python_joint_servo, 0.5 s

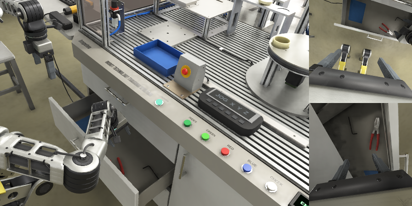R joints 81 58 -95 108 65 -66 -29, 488 -252 213, 35 3 -94, -93 10 -35, 69. L joints 119 14 -84 96 -61 99 -93, 341 -9 479, 0 0 -100, 0 -100 0, 110. Torso joints 62. Camera 66 -857 1032, 54 54 -65, 74 -67 6
right.servo_j([1.414, 1.018, -1.653, 1.891, 1.140, -1.153, -0.503])
right.gripper.move(0.069)
left.servo_j([2.069, 0.236, -1.461, 1.680, -1.060, 1.727, -1.629])
left.gripper.move(0.110)
torso.move(0.062)

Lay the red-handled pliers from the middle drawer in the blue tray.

right.servo_j([1.269, 0.714, -1.739, 1.432, 1.296, -1.219, -0.534])
